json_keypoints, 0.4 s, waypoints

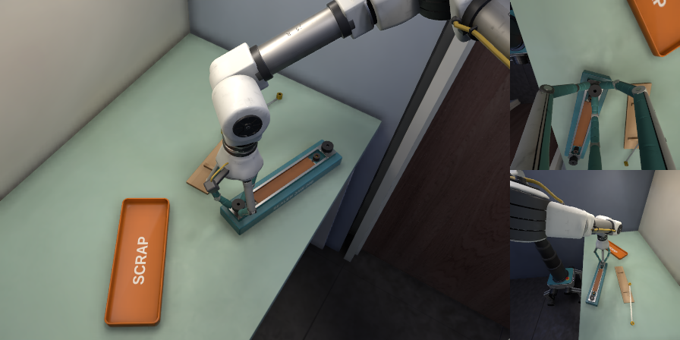R 495 -214 61, 0 0 -100, 83 -56 0, 21, tips 0 -17 199, 14 8 199, -15 8 199. Base. Camera 250 208 881, 26 -51 -82, -86 -51 5
{"arm": {"points": [495.7, -214.1, 180.5, 478.6, -203.0, 60.5, 512.3, -226.0, 60.5], "thumb": [0.0, -16.9, 198.9], "index": [14.2, 8.3, 199.3], "middle": [-15.0, 8.4, 199.0]}, "base": [0.0, 0.0, 0.000]}

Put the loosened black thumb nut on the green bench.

{"arm": {"points": [495.2, -214.3, 183.7, 484.0, -208.0, 63.7, 506.8, -220.9, 63.8], "thumb": [0.0, -5.9, 196.0], "index": [-0.8, 1.4, 193.3], "middle": [0.0, 0.4, 194.0]}}
